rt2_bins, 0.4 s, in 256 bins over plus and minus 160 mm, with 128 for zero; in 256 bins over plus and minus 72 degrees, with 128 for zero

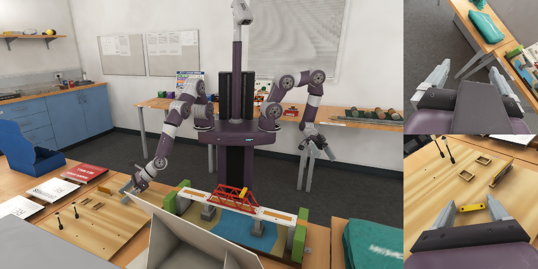R 504 -511 20, 42 -72 -56, -87 -50 0, 71. L 221 443 108, 89 22 -41, 38 -86 36, 94. Base. Camera 1389 -23 651, -93 -12 -35, -12 99 -3

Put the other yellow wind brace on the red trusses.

0 128 128 128 128 128 128 78 128 128 128 128 128 128 0 128 128 128
